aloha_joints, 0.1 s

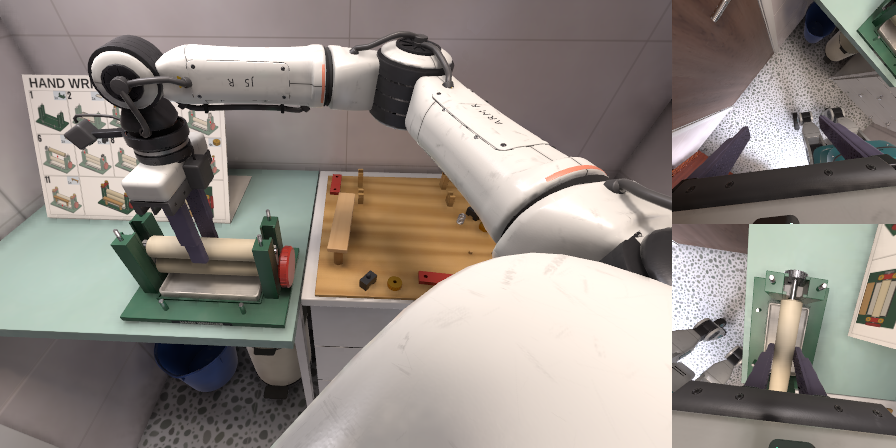R joints 97 34 -90 87 -84 94 14, 513 -169 981, 1 0 -100, 63 -78 0, 35. L joints -12 129 43 110 135 -98 42, 335 286 1177, 0 0 -100, 0 -100 0, 128. Torso joints 358. Base. Head -48 42. Camera 126 -62 1334, 50 -55 -67, -74 -67 0
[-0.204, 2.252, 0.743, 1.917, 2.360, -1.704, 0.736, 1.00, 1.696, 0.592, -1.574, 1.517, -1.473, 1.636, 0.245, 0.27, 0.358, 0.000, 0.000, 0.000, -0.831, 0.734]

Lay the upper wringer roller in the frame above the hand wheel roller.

[-0.205, 2.252, 0.743, 1.917, 2.360, -1.704, 0.736, 1.00, 1.695, 0.588, -1.576, 1.512, -1.472, 1.642, 0.244, 0.37, 0.358, 0.000, 0.000, 0.000, -0.830, 0.734]
